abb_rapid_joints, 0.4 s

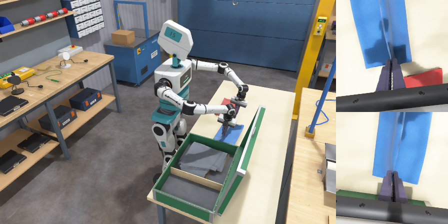R joints 89 28 -102 73 -76 77 -45, 525 -142 93, -12 15 -98, 99 -5 -13, 4. L joints 86 20 -97 64 -79 81 -50, 538 104 92, -14 -13 -98, -99 6 13, 4. Torso joints 396. Base. Camera 859 -1616 1319, -40 72 -57, 89 46 -4
T_ROB_R: MoveAbsJ [89.0,28.2,-102.5,72.6,-75.6,76.7,-45.0], vmax, fine, tool0;
T_ROB_R: g_MoveTo 4.3;
T_ROB_L: MoveAbsJ [85.6,20.3,-97.0,64.1,-78.8,81.0,-50.5], vmax, fine, tool0;
T_ROB_L: g_MoveTo 3.9;
Set_torso [396.3];
Set_base [0.0,0.0,0.0];

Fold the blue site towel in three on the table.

T_ROB_R: MoveAbsJ [86.2,25.0,-102.5,65.2,-77.2,74.0,-49.2], vmax, fine, tool0;
T_ROB_R: g_MoveTo 4.0;
T_ROB_L: MoveAbsJ [83.2,16.4,-97.2,55.5,-80.3,78.2,-55.3], vmax, fine, tool0;
T_ROB_L: g_MoveTo 0.0;
Set_base [0.1,0.0,0.0];
